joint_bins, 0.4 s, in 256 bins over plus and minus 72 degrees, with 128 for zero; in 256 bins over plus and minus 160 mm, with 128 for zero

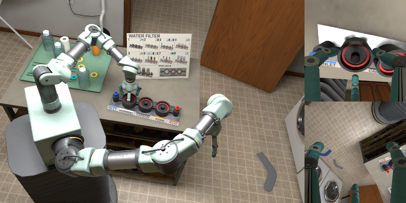R joints 117 31 -107 60 -112 123 74, 599 -284 321, 0 0 -100, 0 100 0, 142, tips 0 -82 147, 71 41 147, -71 41 147. L joints 96 48 -110 114 -118 89 44, 449 242 70, 0 0 -100, 100 9 0, 84, tips 0 50 147, 43 -25 147, -43 -25 147. Torso joints 381. Base. Camera 60 -722 1321, 31 55 -78, 92 -39 9

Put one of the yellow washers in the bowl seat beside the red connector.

128 128 128 128 128 128 128 255 128 128 128 128 128 128 128 128 128 129 128 128 128 129 129 127 151 128 128 128 128 128 128 128 128 128 128 128 128 128
